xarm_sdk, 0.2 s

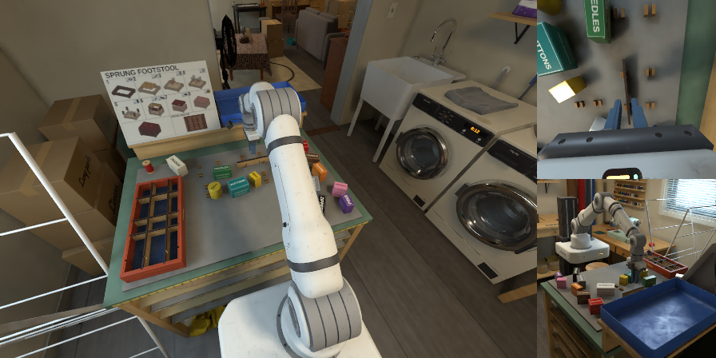R 738 -27 103, 1 0 -100, 100 1 1, 17. Base. Camera 0 126 715, 65 -20 -73, -30 -95 0
arm.set_servo_cartesian([738.2, -27.2, 102.6, 179.5, -0.2, 90.8])
arm.set_gripper_position(131)
base.move(0.0, 0.0, 0.0)

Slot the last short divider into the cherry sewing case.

arm.set_servo_cartesian([738.6, -26.1, 75.0, 179.5, -0.2, 90.8])
base.move(0.2, 0.0, 0.0)
